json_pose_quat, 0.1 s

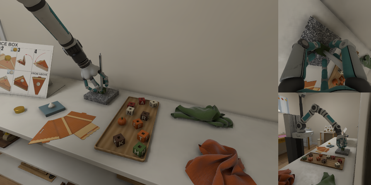R 723 -80 73, 33 -35 -88, -50 -85 15, 51, tips 0 -33 147, 32 -11 147, 20 28 147, -20 27 147, -35 -13 146. Base. Camera 34 -447 431, 87 17 -45, 23 -97 7
{"arm": {"position": [0.723, -0.080, 0.073], "rotation": [0.132, 0.939, -0.237, 0.211], "gripper": 0.051, "thumb": [0.000, -0.033, 0.147], "index": [0.032, -0.011, 0.147], "middle": [0.020, 0.028, 0.147], "ring": [-0.020, 0.027, 0.147], "little": [-0.035, -0.013, 0.146]}, "base": [0.000, 0.000, 0.000]}

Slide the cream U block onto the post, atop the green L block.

{"arm": {"position": [0.722, -0.081, 0.122], "gripper": 0.053, "thumb": [0.000, -0.034, 0.147], "index": [0.033, -0.011, 0.147], "middle": [0.021, 0.029, 0.147], "ring": [-0.021, 0.028, 0.147], "little": [-0.033, -0.011, 0.146]}}
